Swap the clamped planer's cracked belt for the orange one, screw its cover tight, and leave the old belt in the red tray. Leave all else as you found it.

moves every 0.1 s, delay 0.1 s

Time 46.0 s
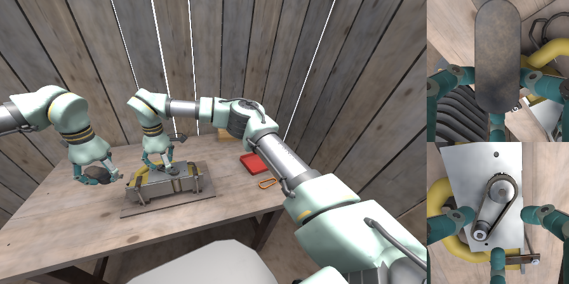C536 R452597349500600500462500407056t500464646i531518646m469518646e522544340 L412591329499600499480501598042t500529646i526485646m476486645e380529267 E479536

hold
hold
hold
hold
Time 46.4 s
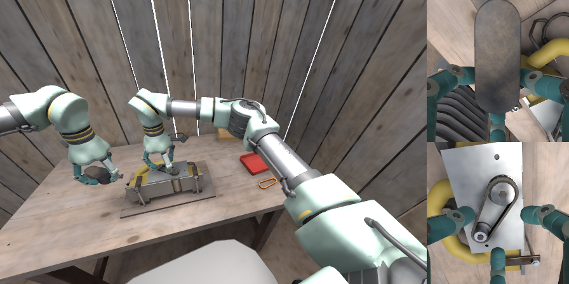C536 R453597349500600500462500407056t500464646i531518646m469518646e523544340 L412591329499600499480501598042t500529646i526485646m476486645e380529267 E479536

R501507499
R501515499501499501500
R501518499
R501515499
R502509499
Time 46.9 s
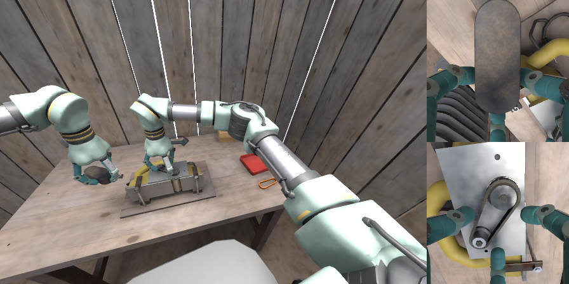C536 R453601349500600501463501407056t500464646i531518646m469518646e523547341 L412591329499600499480501598042t500529646i526485646m476486645e380529267 E479536

hold
hold
R501499499t500504500i497499500m503498500
Rt500512500i490495500m509495500
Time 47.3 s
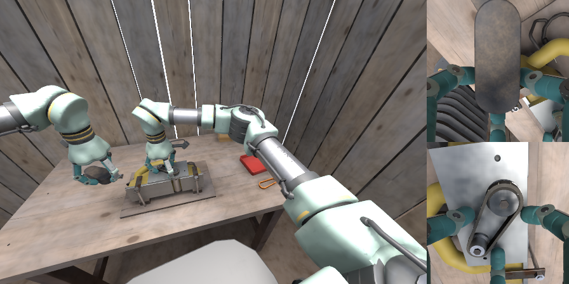C536 R453604349500600501463501407056t500464646i531518646m469518646e523549341 L412591329499600499480501598042t500529646i526485646m476486645e380529267 E479536

Rm509495500
Rt500502499i497498499m503498499
Rt500504498i496497498m504498498
Rt500507496i494495496m507495496
